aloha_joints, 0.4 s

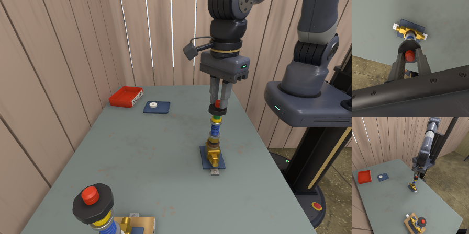R joints -36 38 72 1 71 0, 469 300 214, -1 1 -100, 59 -81 -1, 24. Torso joints 517. Base. Camera 567 712 444, 4 -83 -56, -100 -2 -3
[-0.627, 0.659, 1.250, 0.012, 1.232, -0.007, 0.22, 0.517, 0.000, 0.000, 0.000]

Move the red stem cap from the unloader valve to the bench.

[-0.628, 0.655, 1.243, 0.010, 1.246, -0.006, 0.00, 0.517, 0.000, 0.000, 0.000]
